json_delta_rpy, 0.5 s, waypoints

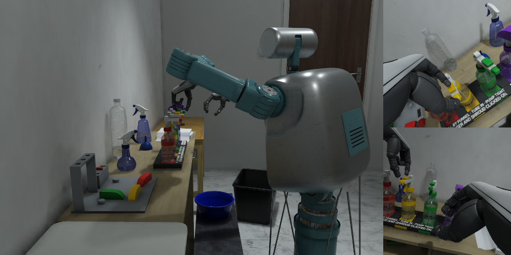R 578 -28 950, -4 64 -77, 81 47 35, 32, tips 15 24 124, 21 70 125, 4 71 125. L 568 188 993, 12 -14 -98, -77 -64 -1, 18, tips 15 -24 124, 15 -70 126, 6 -43 74. Base. Camera -521 1212 1225, 69 -69 -21, -71 -71 -2

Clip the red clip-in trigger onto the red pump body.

{"right": {"thumb": {"thumb_x": -0.1, "thumb_y": -0.1, "thumb_z": 0.0}, "index": {"index_x": 0.0, "index_y": 0.2, "index_z": 0.0}, "middle": {"middle_x": 0.0, "middle_y": 0.1, "middle_z": 0.0}}, "left": {"position": {"x": 6.5, "y": 26.1, "z": 27.5}, "rotation": {"roll": -0.7, "pitch": 0.7, "yaw": 0.0}, "grip": 0.22, "thumb": {"thumb_x": 0.0, "thumb_y": 3.0, "thumb_z": 0.0}, "index": {"index_x": 0.0, "index_y": -2.0, "index_z": 0.0}, "middle": {"middle_x": 0.0, "middle_y": 0.0, "middle_z": 0.1}}}
